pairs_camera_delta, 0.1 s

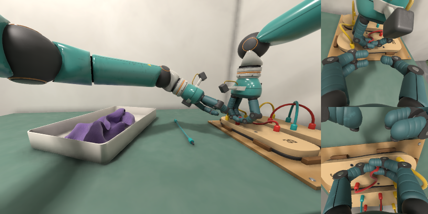R 268 54 368, 0 97 22, -8 -22 97, 0, tips 0 -7 128, 12 -3 127, -12 3 129. L 205 17 358, 86 51 -6, -7 -1 -100, 24, tips 0 21 129, 12 -20 130, -12 -20 131. Base. Camera 161, 0 -98 -20

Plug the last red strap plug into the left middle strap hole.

R: position x=-1 y=-10 z=-2 rotation rx=-0.5 ry=+0.0 rz=-0.2 grip=+1 thumb thumb_x=+0 thumb_y=-2 thumb_z=+1 index index_x=+0 index_y=+8 index_z=+4 middle middle_x=+0 middle_y=+2 middle_z=+1 | L: position x=-16 y=-35 z=-8 rotation rx=+1.5 ry=-1.0 rz=+7.4 grip=+1 thumb thumb_x=+0 thumb_y=+0 thumb_z=+1 index index_x=+0 index_y=+0 index_z=+0 middle middle_x=+0 middle_y=+0 middle_z=+0 | base forward=+0 left=+0 turn_left=+0.0
